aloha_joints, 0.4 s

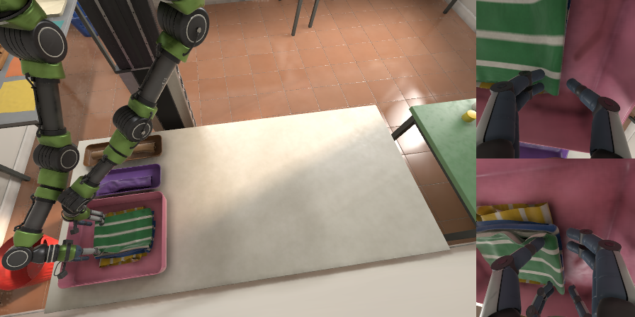R joints 23 36 47 48 -102 69, 625 -335 53, 1 20 -98, 1 -98 -20, 34, tips 0 -26 145, 12 25 147, -12 25 146. L joints -53 48 27 22 -43 129, 494 -335 52, 13 7 -99, 2 -100 -7, 34, tips 0 26 146, 12 -25 147, -12 -25 146. Torso joints 682. Base. Camera 791 267 1057, -44 7 -90, 18 98 -1
[-0.920, 0.845, 0.468, 0.392, -0.758, 2.248, 0.27, 0.000, 0.026, 0.146, 0.012, -0.025, 0.147, -0.012, -0.025, 0.146, 0.397, 0.625, 0.818, 0.834, -1.785, 1.202, 0.27, 0.000, -0.026, 0.145, 0.012, 0.025, 0.147, -0.012, 0.025, 0.146, 0.682, 0.000, 0.000, 0.000]

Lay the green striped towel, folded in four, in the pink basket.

[-0.904, 0.635, 0.890, 0.423, -0.830, 2.264, 0.28, 0.000, 0.026, 0.146, 0.012, -0.025, 0.147, -0.012, -0.025, 0.146, 0.403, 0.674, 0.779, 0.853, -1.838, 1.240, 0.28, 0.000, -0.026, 0.145, 0.012, 0.025, 0.147, -0.012, 0.026, 0.146, 0.682, 0.000, 0.000, 0.000]
